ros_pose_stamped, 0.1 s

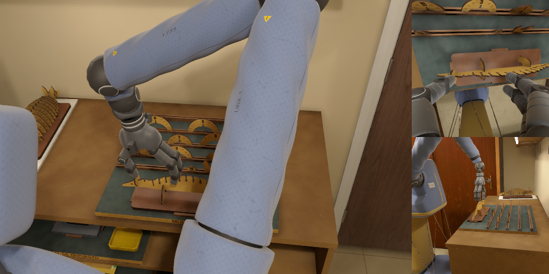R 581 -25 128, 1 -16 -99, -12 -98 16, 106, tips 0 -66 176, 15 63 178, -15 62 178. Base. Camera -147 -308 905, 75 14 -65, 15 -99 -4
pose: {position: {x: 0.5808, y: -0.0246, z: 0.1282}, orientation: {x: 0.995, y: -0.060, z: 0.011, w: 0.080}}
gripper: {position: 0.1056}
thumb: {thumb_x: 0.0000, thumb_y: -0.0655, thumb_z: 0.1759}
index: {index_x: 0.0152, index_y: 0.0633, index_z: 0.1779}
middle: {middle_x: -0.0152, middle_y: 0.0618, middle_z: 0.1780}
base: {forward: 0.0000, left: 0.0000, turn_left: 0.000}

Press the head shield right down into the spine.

pose: {position: {x: 0.5800, y: -0.0270, z: 0.1112}, orientation: {x: 0.996, y: -0.060, z: 0.005, w: 0.073}}
gripper: {position: 0.1055}
thumb: {thumb_x: 0.0000, thumb_y: -0.0630, thumb_z: 0.1769}
index: {index_x: 0.0152, index_y: 0.0672, index_z: 0.1797}
middle: {middle_x: -0.0152, middle_y: 0.0620, middle_z: 0.1779}
